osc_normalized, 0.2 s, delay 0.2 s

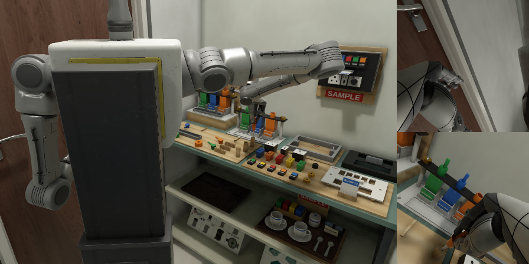R 515 -504 154, 0 0 -100, 74 -67 0, 4, tips 17 40 134, 26 60 135, 7 61 135, -11 43 64. L 204 317 441, -28 33 90, 0 -94 35, 104, tips 9 10 133, 25 -112 135, 6 -113 135, -11 -113 131. Base. Camera -701 -161 612, 92 -5 -39, -6 -100 0

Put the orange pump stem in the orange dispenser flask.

[0.006, -0.002, 0.116, 0.000, 0.000, 0.000, 1.00, 0.000, -0.007, 0.000, 0.000, 0.010, 0.004, 0.000, 0.000, 0.000, 0.000, -0.003, 0.007, 0.000, 0.000, 0.000, 0.000, 0.000, 0.000, -1.00, 0.000, 0.000, 0.000, 0.000, 0.000, 0.000, 0.000, 0.000, 0.000, 0.000, 0.000, 0.000, 0.000, 0.000, 0.000]
